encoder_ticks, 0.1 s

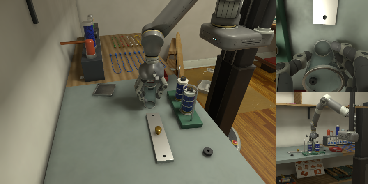R joints -51 52 -34 99 28 49 -10, 567 248 62, 0 0 -100, 99 -12 0, 56, tips 0 -39 176, 30 29 178, 0 40 178, -30 29 178. Torso joints 870. Base. Camera 781 907 548, -19 -81 -56, -97 23 -1
1462,2637,1662,3174,2365,2607,1938,56,0,-39,176,30,29,178,0,40,178,-30,29,178,870,0,0,2048

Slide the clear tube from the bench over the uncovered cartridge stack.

1458,2636,1656,3174,2367,2612,1934,40,0,-28,173,30,30,177,0,31,177,-30,29,177,870,0,0,2048
